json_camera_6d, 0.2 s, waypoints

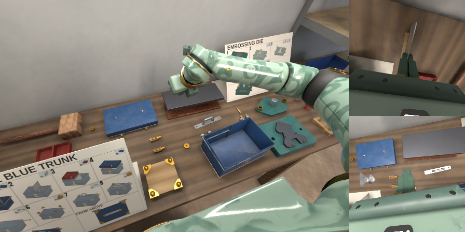R 23 -89 598, -20 18 96, 92 -31 25, 0. L -635 240 555, -11 65 75, -33 -74 59, 1. Base. Camera 1499, 0 -62 -78
{"right": {"position": [0.023, -0.089, 0.598], "rotation": [-0.347, -0.932, 0.102, 0.916, -0.314, 0.248], "gripper": 0.000}, "left": {"position": [-0.635, 0.240, 0.555], "rotation": [-0.939, 0.185, -0.291, -0.328, -0.739, 0.588], "gripper": 0.001}, "base": [0.000, 0.000, 0.000]}

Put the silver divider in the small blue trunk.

{"right": {"position": [0.022, -0.089, 0.599], "rotation": [-0.347, -0.932, 0.102, 0.916, -0.314, 0.249], "gripper": 0.000}, "left": {"position": [-0.635, 0.197, 0.502], "rotation": [-0.937, 0.188, -0.294, -0.333, -0.734, 0.593], "gripper": 0.000}, "base": [0.000, 0.000, 0.000]}
